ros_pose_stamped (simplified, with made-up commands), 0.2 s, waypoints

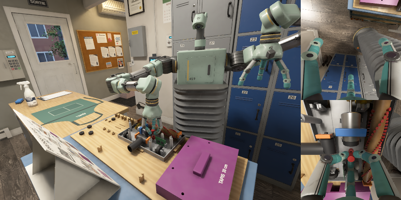R 424 -236 60, -2 -5 -100, -57 82 -3, 13, tips 0 -14 146, 13 7 146, -12 7 146. L 343 225 287, 0 0 -100, 21 -98 0, 142, tips 0 82 147, 71 -41 147, -71 -41 147. Base. Camera 1006 -72 445, -91 -25 -34, -24 97 -7
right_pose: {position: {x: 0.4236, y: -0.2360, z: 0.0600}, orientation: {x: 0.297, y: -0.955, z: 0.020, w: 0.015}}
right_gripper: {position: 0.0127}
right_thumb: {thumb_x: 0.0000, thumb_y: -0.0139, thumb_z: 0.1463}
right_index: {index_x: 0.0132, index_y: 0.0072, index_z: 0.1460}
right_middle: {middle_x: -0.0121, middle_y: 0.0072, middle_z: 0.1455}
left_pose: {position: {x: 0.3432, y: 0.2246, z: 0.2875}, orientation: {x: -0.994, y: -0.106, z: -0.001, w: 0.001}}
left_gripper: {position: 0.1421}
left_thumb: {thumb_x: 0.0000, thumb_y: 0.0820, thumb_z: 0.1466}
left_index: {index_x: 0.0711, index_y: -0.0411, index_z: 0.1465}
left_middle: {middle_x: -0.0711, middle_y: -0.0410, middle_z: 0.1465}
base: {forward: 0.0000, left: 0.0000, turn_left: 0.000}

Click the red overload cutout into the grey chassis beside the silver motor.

right_pose: {position: {x: 0.4233, y: -0.2359, z: 0.0590}, orientation: {x: 0.297, y: -0.955, z: 0.021, w: 0.017}}
right_gripper: {position: 0.0000}
right_thumb: {thumb_x: 0.0000, thumb_y: -0.0045, thumb_z: 0.1419}
right_index: {index_x: 0.0010, index_y: 0.0001, index_z: 0.1396}
right_middle: {middle_x: -0.0009, middle_y: 0.0010, middle_z: 0.1397}
left_pose: {position: {x: 0.3434, y: 0.2245, z: 0.2874}, orientation: {x: -0.994, y: -0.106, z: -0.001, w: 0.001}}
base: {forward: 0.0000, left: 0.0001, turn_left: 0.000}
